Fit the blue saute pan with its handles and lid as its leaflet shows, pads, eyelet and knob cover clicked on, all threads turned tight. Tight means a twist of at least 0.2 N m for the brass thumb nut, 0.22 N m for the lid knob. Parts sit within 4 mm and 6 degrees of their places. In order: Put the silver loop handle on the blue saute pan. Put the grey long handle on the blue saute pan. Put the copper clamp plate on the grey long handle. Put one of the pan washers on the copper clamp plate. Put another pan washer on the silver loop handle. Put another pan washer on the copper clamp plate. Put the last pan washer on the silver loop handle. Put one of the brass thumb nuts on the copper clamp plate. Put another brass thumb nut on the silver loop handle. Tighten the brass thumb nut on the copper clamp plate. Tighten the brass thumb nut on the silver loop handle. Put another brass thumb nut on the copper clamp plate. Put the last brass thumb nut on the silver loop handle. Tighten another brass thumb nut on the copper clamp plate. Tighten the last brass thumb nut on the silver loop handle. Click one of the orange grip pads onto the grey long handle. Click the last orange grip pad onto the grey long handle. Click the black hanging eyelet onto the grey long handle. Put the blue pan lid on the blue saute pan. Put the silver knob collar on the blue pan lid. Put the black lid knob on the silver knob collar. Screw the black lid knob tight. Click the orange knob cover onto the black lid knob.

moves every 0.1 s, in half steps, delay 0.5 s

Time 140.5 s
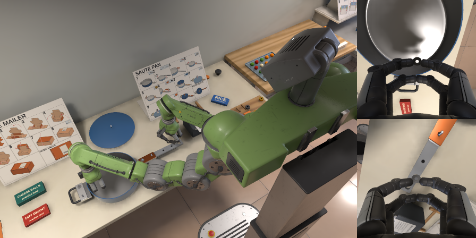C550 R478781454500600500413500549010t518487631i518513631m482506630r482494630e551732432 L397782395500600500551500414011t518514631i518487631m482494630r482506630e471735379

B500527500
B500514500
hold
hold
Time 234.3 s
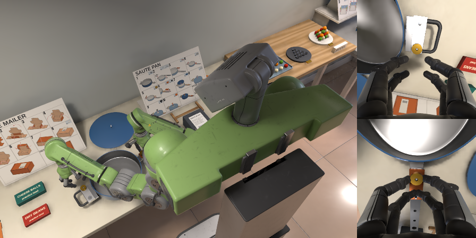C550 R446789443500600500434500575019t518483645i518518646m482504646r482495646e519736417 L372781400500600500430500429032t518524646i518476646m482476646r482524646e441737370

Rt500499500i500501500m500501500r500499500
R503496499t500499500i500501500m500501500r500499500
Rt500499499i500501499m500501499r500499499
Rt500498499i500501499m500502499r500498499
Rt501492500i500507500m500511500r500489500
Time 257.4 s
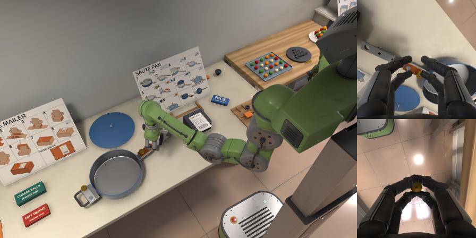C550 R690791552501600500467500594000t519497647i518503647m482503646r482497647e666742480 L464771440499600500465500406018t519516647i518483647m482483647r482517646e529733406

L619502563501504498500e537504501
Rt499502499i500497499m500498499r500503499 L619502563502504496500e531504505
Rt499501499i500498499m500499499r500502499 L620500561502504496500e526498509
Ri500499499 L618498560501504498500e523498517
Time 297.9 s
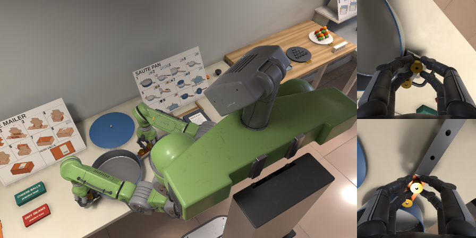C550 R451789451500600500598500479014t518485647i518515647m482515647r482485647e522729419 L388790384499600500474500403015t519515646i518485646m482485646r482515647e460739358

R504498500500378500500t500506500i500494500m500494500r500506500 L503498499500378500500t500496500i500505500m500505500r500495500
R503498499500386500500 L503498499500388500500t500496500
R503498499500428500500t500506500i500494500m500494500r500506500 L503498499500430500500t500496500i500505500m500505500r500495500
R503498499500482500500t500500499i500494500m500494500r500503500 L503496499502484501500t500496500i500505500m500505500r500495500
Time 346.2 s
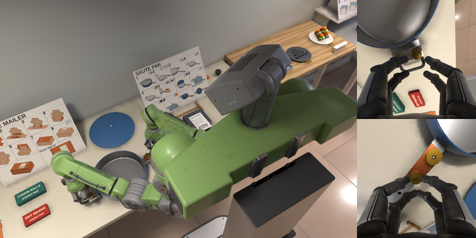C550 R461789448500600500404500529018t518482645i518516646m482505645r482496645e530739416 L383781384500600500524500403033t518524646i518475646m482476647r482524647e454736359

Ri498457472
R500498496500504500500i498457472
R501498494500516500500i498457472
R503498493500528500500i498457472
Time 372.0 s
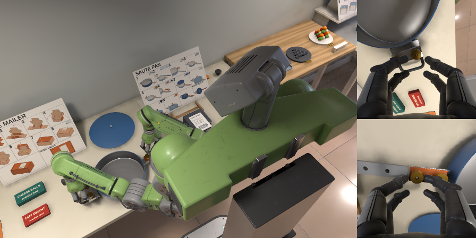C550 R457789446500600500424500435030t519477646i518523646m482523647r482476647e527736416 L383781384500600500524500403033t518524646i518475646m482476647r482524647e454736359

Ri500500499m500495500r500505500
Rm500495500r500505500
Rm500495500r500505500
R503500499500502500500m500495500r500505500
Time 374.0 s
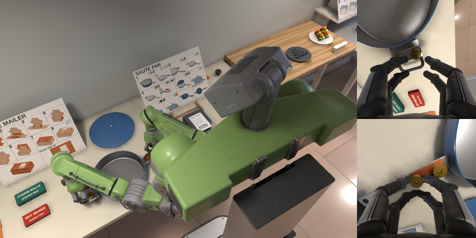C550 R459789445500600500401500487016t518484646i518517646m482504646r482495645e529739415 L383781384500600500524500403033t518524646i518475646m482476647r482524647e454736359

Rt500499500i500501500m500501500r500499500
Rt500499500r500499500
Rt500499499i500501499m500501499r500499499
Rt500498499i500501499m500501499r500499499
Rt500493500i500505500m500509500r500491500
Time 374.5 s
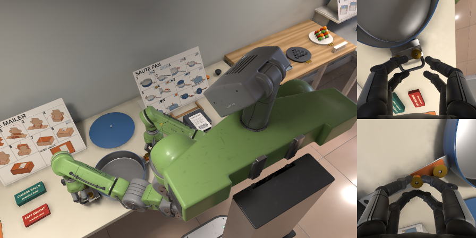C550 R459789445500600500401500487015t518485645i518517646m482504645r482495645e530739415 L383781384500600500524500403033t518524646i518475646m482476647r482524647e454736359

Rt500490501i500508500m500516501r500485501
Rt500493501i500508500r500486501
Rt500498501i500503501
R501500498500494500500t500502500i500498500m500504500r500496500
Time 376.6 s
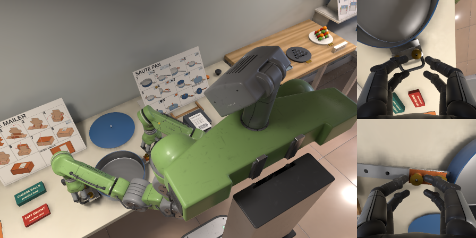C550 R457789446500600500424500435029t518477646i518522647m482523647r482477646e527737415 L383781384500600500524500403033t518524646i518475646m482476647r482524647e454736359

Rm500495500r500505500
R503500499m500495500r500505500
Rm500495500r500505500
R504500500500506500500m500494500r500505500
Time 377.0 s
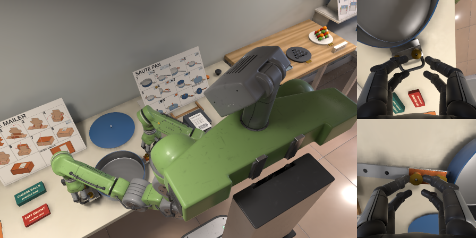C550 R457789446500600500424500435023t519480647i518520647m482517647r482483647e527736416 L383781384500600500524500403033t518524646i518475646m482476647r482524647e454736359

R506500501500520500500m500494500r500505500
R505500502502532501500t500502500i500496499m500496499r500503499
R507498503502536501500t500515494i500478491m500480488r500520489
R508498501500532500500t500527487i500463479m500466474r500534475
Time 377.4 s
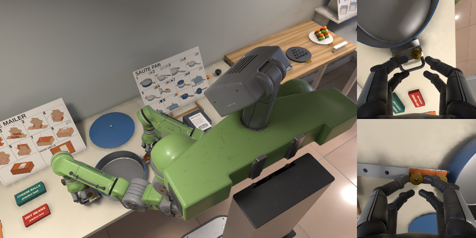C550 R457789446500600500424500435025t519479647i518520647m482511647r482489647e527736416 L383781384500600500524500403033t518524646i518475646m482476647r482524647e454736359

R506498501500520500500t500531483i500457472m500460467r500540468
Rm500462469
Ri500457472m500461469r500540469
hold
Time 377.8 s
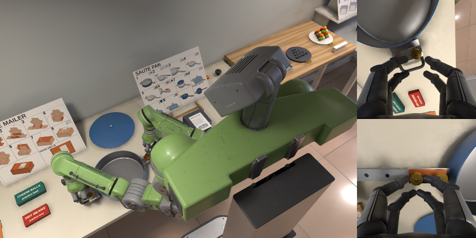C550 R457789446500600500417500445024t519480646i518520647m482506647r482493647e528737416 L383781384500600500524500403033t518524646i518475646m482476647r482524647e454736359

hold
hold
hold
R503496499
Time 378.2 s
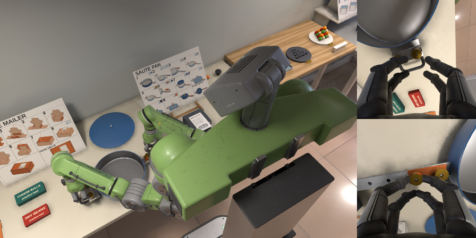C550 R458789447500600500409500458018t518483645i518517645m482504645r482495645e528737416 L383781384500600500524500403033t518524646i518475646m482476647r482524647e455736359

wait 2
R504496500500514500500
R506496501500524500500
R506496501500530500500
R506496501500528500500
R506496501500520500500
hold
R502496501
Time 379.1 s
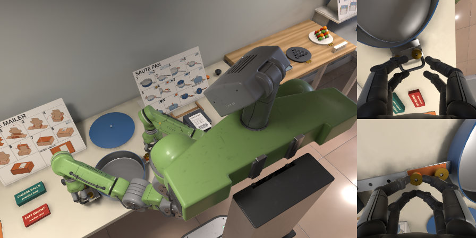C550 R458789447500600501407500463018t518483645i518517645m482504645r482495645e528737416 L383781384500600500524500403033t518524646i518475646m482476647r482524647e455736359

Ri499457473
Rt502523489i499466482m500469479r500532479 L502498501
Rt501508497i500487495m500488494r500512494 L494500513500494500500
R502492501t500499500i500500501m500501500r500500501 L483504528500490500500
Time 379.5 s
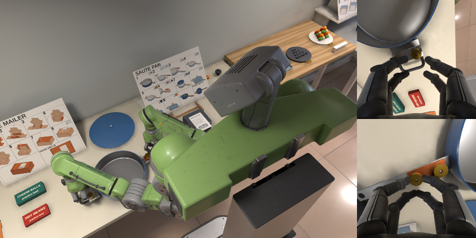C550 R459789447500600501403500477019t516483645i518517646m482504645r482495645e529738415 L383781384500600500524500403033t518524646i518475646m482476647r482524647e455736359

R502478501t500499500i500501500r500499500 L478506536499488502500
R503462499t500499500i500501500m500501500r500499500 L477506538501486503500
R503456497t500499499i500501499m500501499r500498499 L480504535502488501500
R505460498t501494500i500506500m500508500r500491500 L485506530502490501500
R503474497m500516500r500485500 L492514518
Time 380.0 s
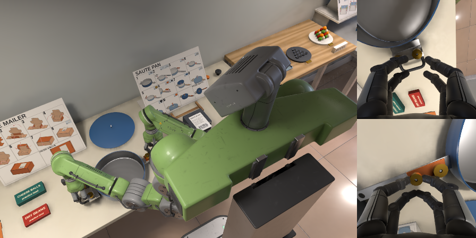C550 R458789447500600501403500477019t516482646i518518646m482504645r482494645e528738416 L383782385500600500525500403033t518524646i518475646m482476647r482524647e454736360

Rt502496501i500503500m500515501r500486501 L500522504
R503498499t501500501 L503524499
Rt501501501m500505501 L503522499
L503514499
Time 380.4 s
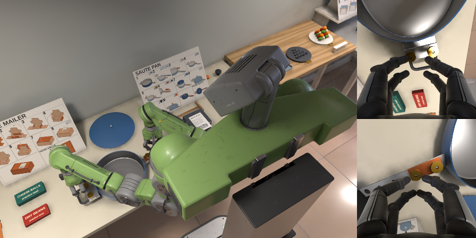C550 R458783447500600501402500478023t516480646i518519646m482507646r482492646e528736416 L377783393501600500534500406033t518524646i518475646m482476647r482524647e448734364

hold
hold
hold
hold
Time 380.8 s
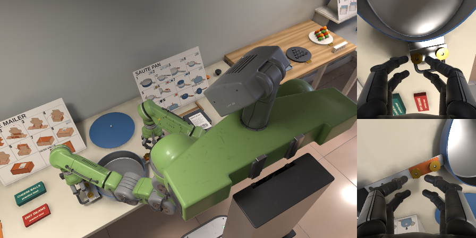C550 R458780447500600501402500478033t518475646i518524646m482522646r482478646e527735416 L376788395500600500536500407033t518524646i518475646m482476647r482524647e447735365

Lt500498500i500502500m500503500r500497500
Lt500496500i500504500m500505500r500495500
Lt500496500m500505500r500495500
Lt500496500i500504500m500505500r500495500
Lt500496500i500504500m500505500r500495500
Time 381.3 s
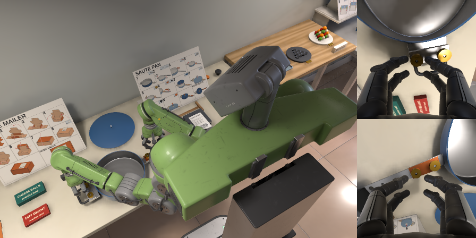C550 R458780447500600500402500478032t518476647i518524646m482523647r482477646e527735416 L376790395500600500536500407033t518524646i518475646m482476647r482524647e447736365

Lt500501500i500504500m500505500r500495500
Lt500501500i500499500m500505500r500495500
L501498498m500505500r500495500
Lm500505500r500495500
Lm500505500r500495500
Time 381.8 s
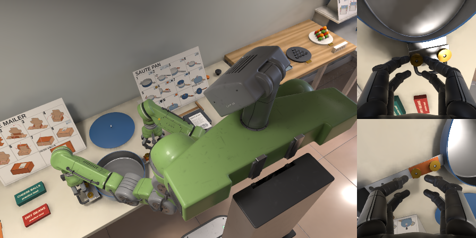C550 R458780447500600500402500478032t518476647i518524646m482523647r482477646e527735416 L376790395500600500536500407026t518520647i518479646m482481647r482519647e447736365

Lm500506500r500495500
Lm500506500r500494500
Lt500494498i500507498m500508496r500492496
Lt500481493i500526490m500524486r500476486
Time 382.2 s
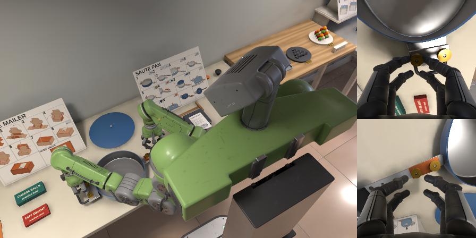C550 R458780447500600500402500478032t518476647i518524646m482523647r482477646e527735416 L376790395500600500536500407026t518521647i518479646m482487647r482513647e447736365

Lt500499500i500501500m500503499r500497499
Lt500488495i500518493m500519490r500481490
L503496499500498500500t500476488i500533482m500534477r500466477
Lt500468482i500543473m500542466r500458466
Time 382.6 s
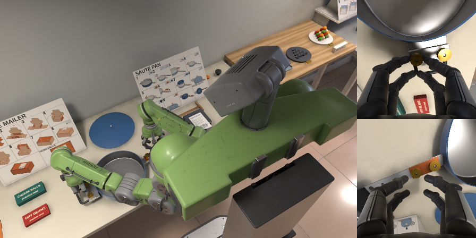C550 R458780447500600500402500478032t518476647i518524646m482523647r482477646e527735416 L376790395500600500536500407026t518521647i518479646m482493647r482508647e447736365

Lt500470483
Lt500470483
Lr500459467
L503496499
hold
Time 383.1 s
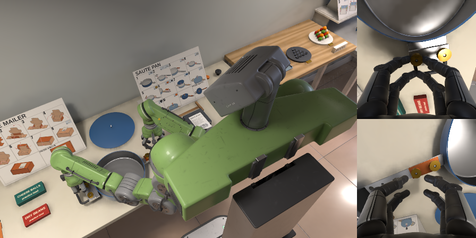C550 R458780447500600500402500478032t518476647i518524646m482523647r482477646e527735416 L376790395500600500536500407020t518518646i518482646m482495646r482505646e447736365

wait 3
L502498501500502500500
L501498503500516500500
L502496505500530500500
L502496505500536500500
L502498505500538500500
L502496505500538500500
L504496506500536500500
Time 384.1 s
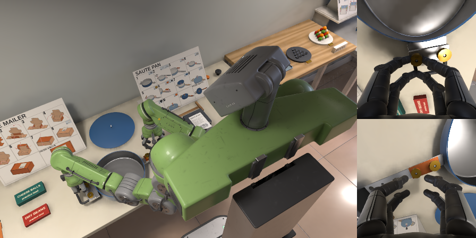C550 R458780447500600500402500478032t518476647i518524646m482523647r482477646e527735416 L376790395500600500536500407019t518517645i518482645m482496646r482505646e447736365

L503498503500524500500
hold
hold
R525488507499498502500t500497500i500503500m500503500r500497500 Lt499477489i500533482m500534477r500467477
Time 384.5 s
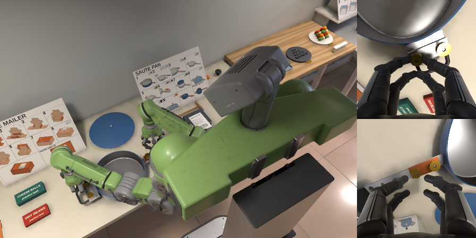C550 R458780447500600500402501478032t518476647i518524646m482523647r482477646e527735416 L375790396500600500513500401018t519517645i518483645m482496646r482505646e447735366

R553480514499496502500t500492500i500508500m500509500r500491500 L503494499t500492497i500512496m500513494r500487494
R588482523500494500500t500490500i500510500m500510500r500490500 L504476500t500501500i500500501m500499500r500501500
R614488533499494497500t500493500 L504454500t499503501i500498501m500501500r500499500
R632492538499494497500 L511438500499496502500t499490497i500517494m500517492r500484492
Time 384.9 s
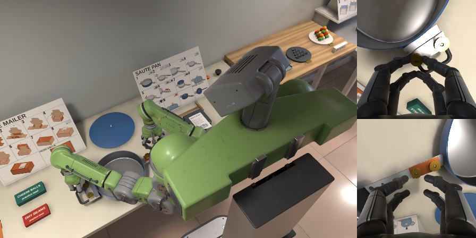C550 R458780447500600501402500478032t518476647i518524646m482523647r482477646e527735416 L376790397500600500496500400018t519517645i518483645m482496646r482505646e446735366

R637496541500492500500 L524440500500486500500t499478490i500532483m500533478r500467479
R636500542501492498500 L559460504500472500500t499470483i500541473m500543465r500457466
R634500548499492497500 L596482509500462500500t500506504i500492505m500501500r500498500
R633500556499492497500 L614504519499454497500t500505505i500493507r500499501
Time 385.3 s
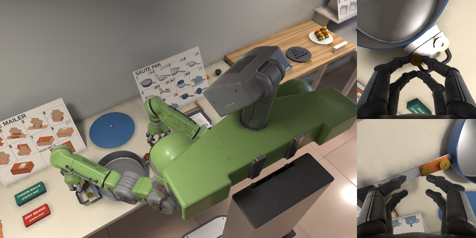C550 R468777450499600501403499476045t518469647i518530646m482530647r482470647e534738416 L376789397501600500496500400021t520518646i518481646m482494646r482506646e446734366

R630500561499492497500 L607522530499450497500
R626502571499494497500 L570560524499452497500t500499502i500499503
R621502577501494498500 L531590514499456497500t500496500i500503501e527544494
R619500578502492496500 L507586505501466498500t500495500i500505500
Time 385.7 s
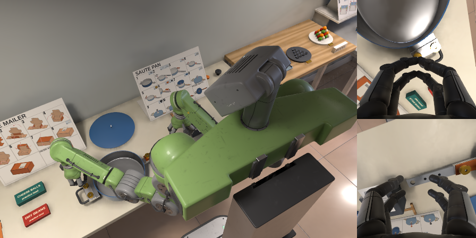C550 R495776458499600501404499471052t518466647i518534646m482534647r482466647e553742413 L381778398499600501506501400000t519507642i518498640m482496646r482505646e450733366

R621500573502492496500 L502562501502476501500t500494500
R628498563501492498500 L501532498502488501500t500496500i500503499m500504499r500495498
R635498550501492498500 Lt500486493i500521489m500522489r500477488
R641498538501492498500 Lt500491495i500515493m500515493r500485492
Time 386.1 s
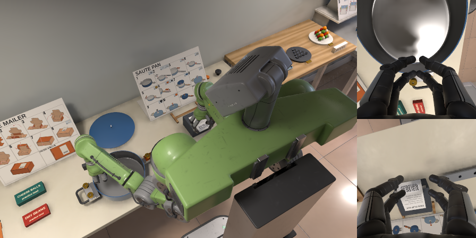C550 R522776471499600500406498465052t518466647i518534646m482534647r482466647e565741413 L401783402499600500539500408006t519512647i518491647m482494647r482507648e464741363

R643500528501494498500 Lt500497498i500507497m500507497r500493497
R643500521501494498500 Lt500498499i500506498m500506497r500494497
R640504520502492496500 Li500505498r500494497
R621522518501492498500 Lt500497498m500506497r500494497
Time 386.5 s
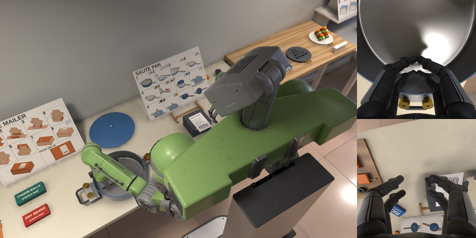C550 R547776486499600499408499460052t518466647i518534646m482534647r482466647e571739417 L402797403500600500555500417000t519507647i518494647m482493647r482507648e466747362

R598542515501492498500
R560554509 Lr500494497
R525554502501496498500
R505534498 L501500498m500505497r500495497
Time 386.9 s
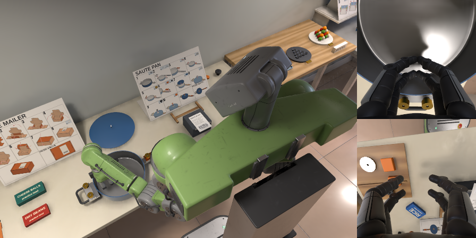C550 R576776493499600499410499456052t518466647i518534646m482534647r482466647e578737420 L402797403500600500555500417000t519507647i518495647m482494647r482506647e466747362

hold
R501500498503500499500 Lt500497499
hold
Li500504498r500495498
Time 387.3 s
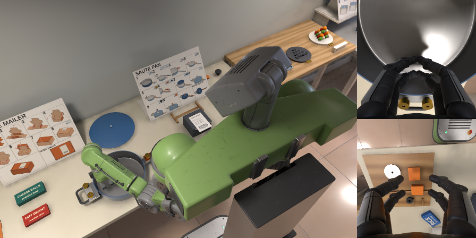C550 R596784496499600499413499451052t518466647i518534646m482534647r482466647e584740423 L402797403500600500555500417000t519508646i518495647m482494647r482506647e466747362

hold
hold
R499500497 Lt500497498m500504498
L499500497r500496498
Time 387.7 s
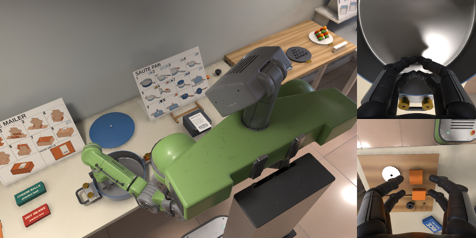C550 R597788496500600500413499450052t518466647i518534646m482534647r482466647e584742422 L402797403500600500555500417000t519508646i518495647m482494646r482506646e466747362

R499500497
hold
hold
Lt500498499
L494500493
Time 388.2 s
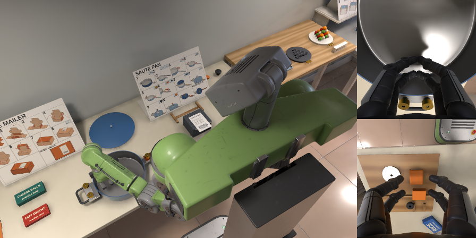C550 R597789496500600500413500450052t518466647i518534646m482534647r482466647e584742422 L402797403500600500555500417000t519508646i518495646m482494646r482506646e466747362

L485500485
L478500481
L477500483
L480498487m500504498
L480498487
L475498482
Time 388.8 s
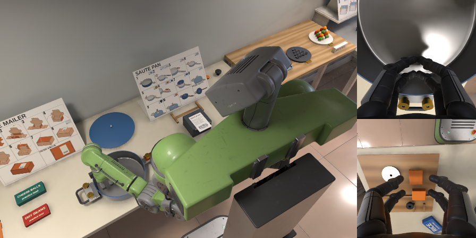C550 R597789496500600500413500450052t518466647i518534646m482534647r482466647e583742422 L401797403500600500555500417000t519508646i518495646m482494646r482506646e466747362

L469498480
L469498482m500503498r500497498
L470498483
L474498484
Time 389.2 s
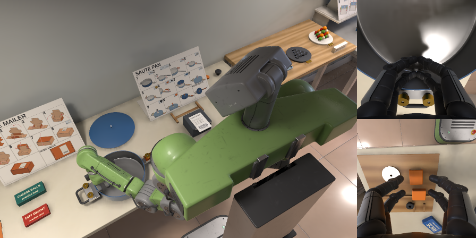C550 R597789496500600500413500450052t518466647i518534646m482534647r482466647e584742422 L398797401500600500556500417000t519508646i518495646m482494646r482506646e464746362

L474498484
hold
L497498497m500502499
L509498504r500497499
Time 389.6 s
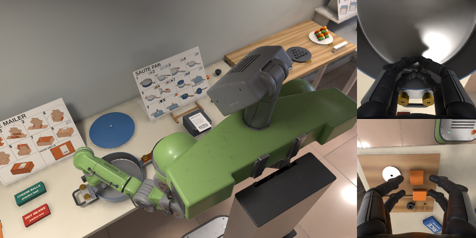C550 R597789496500600500413500450052t518466647i518534646m482534647r482466647e584742422 L394797398500600500555500417000t519508646i518495646m482494646r482506646e461745362

L516498509
L516500509
hold
hold
